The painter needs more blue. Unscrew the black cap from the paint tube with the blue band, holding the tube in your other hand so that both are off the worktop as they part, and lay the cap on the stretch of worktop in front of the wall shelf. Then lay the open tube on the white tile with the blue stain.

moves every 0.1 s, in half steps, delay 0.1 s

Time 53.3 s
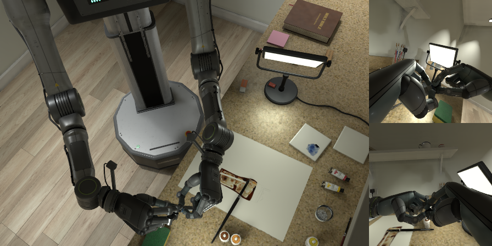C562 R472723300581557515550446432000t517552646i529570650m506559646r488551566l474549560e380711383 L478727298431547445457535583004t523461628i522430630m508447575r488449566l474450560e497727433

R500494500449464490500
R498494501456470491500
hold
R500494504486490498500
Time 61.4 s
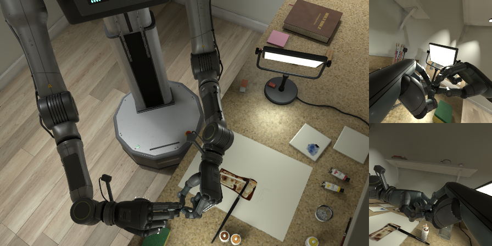C562 R473722299582555514557423469000t518547647i528570649m507559647r488551567l474549560e382699372 L478727298431547445457535583004t521461628i523431629m508447575r488449566l474450560e497727433

hold
hold
Rt501508498
Rt500503499i499497499m500501500
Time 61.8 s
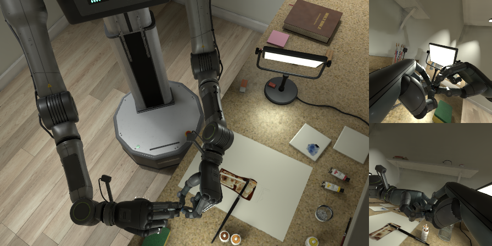C562 R473722299582555514557423471000t518547647i528570649m507559647r488551567l474549560e382698371 L478727298431547445457535583004t521461628i523431629m508447575r488449566l474450560e497727433

R498496505503500501500t500500499i500501500
Rt500499500
R498496505503502501500i500501500
R498496505507504501500i500501500m500502501
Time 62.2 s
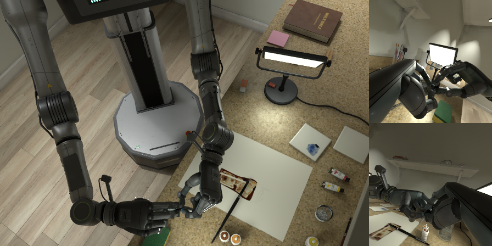C562 R473722299582556515557423471002t518545647i528571649m507559647r488551567l474549560e382698371 L478727298431547445457535583004t521461628i523431629m508447575r488449566l474450560e497727433

R499498507521514503500t500498500i500503500m500504501 Lt502493497i500507496
R499498507536524506500t500496499i500504500m500506500
R499498507548532509500i500502500m500506500
R499496507552536509500t500499500i500499500m500505501
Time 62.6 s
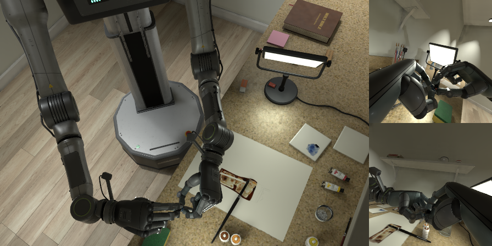C562 R473722299582556515557428460008t518543647i528574649m507562647r488551567l474549560e381703375 L478727298431547445457535583005t521462628i522431629m508447575r488449566l474450560e497727433

R498494505554538508500i500498500m500504501
R500496504554540508500i500498500
R499496503554540508500
R499496503552538509500m500500501
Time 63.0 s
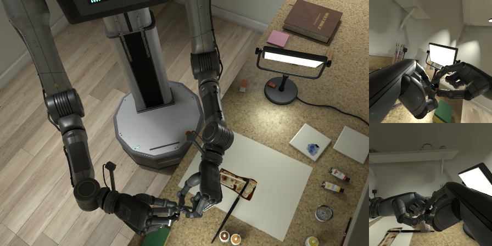C562 R473722299582556516549447431011t518541647i528573649m506567647r488551567l474549560e380712384 L478727298431547445457535583005t522462628i522431629m508447575r488449566l474450560e497727433

R499496503552538509500
R499496503553538511500m500498500
R499498503555540510500
R499498503558540511500m500497499
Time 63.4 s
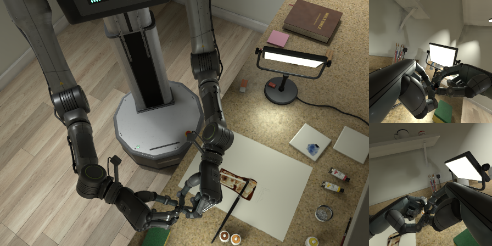C562 R473721299582555515534473410011t518542647i528572649m506568648r488551567l474549560e382716389 L478727298431547445457535583005t522462628i522431629m508447575r488449566l474450560e497727433

R499498503560542512500
R499498503565544512500m500497499
R499498503570548514500m500498499
R501496502575552516500m500498500
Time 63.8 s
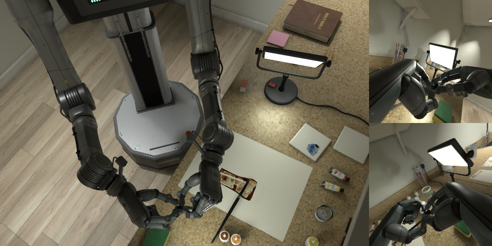C562 R473721300583554515513507401009t518542647i528572649m506565647r488551567l474549560e386716391 L478727298431547445457535583005t522462628i522431629m508447575r488449566l474450560e497727433

R501498502583556517500
R500496500590560519500
R498498501595564521500
R498496501599566521500m500501500
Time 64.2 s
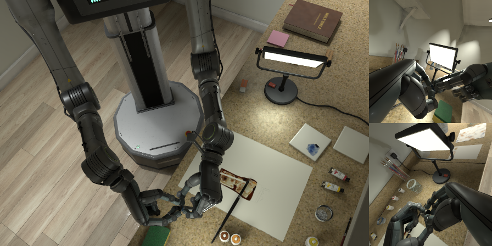C562 R473721300583554515483549414008t518541647i528572649m506563647r488551567l474549560e393710387 L478727298431547445457535583005t522462628i522431629m508447575r488449566l474450560e497727433

R498496501599566521500
R498496501595562521500
R496494502578550517500m500501501
R495494504550532513500
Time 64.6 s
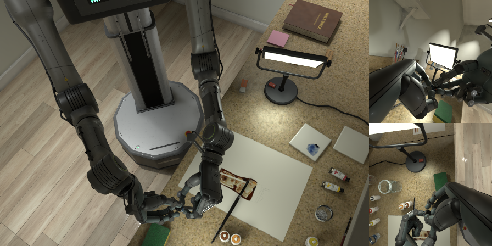C562 R473721299583553514454581463009t518541647i528572649m506564647r488551567l474549560e398694375 L478727298431547445457535583005t522462628i522431629m508447575r488449566l474450560e497727433

Rt501501500m500501501
hold
hold
hold
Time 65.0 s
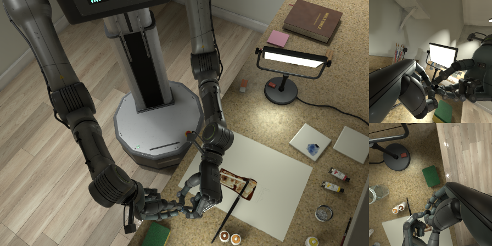C562 R473721299583555513447584488009t518542647i528572649m506565648r488551567l474549560e400685369 L478727298431547445457535583005t522462628i522431629m508447575r488449566l474450560e497727433

Rt500499501i500499500m501501501r500497512l501497511
R498498501t500503501i500496500m501498501 Lt500492496
R498498501498498501500i500496500m501497501
Rt500503500i500495500m500496500
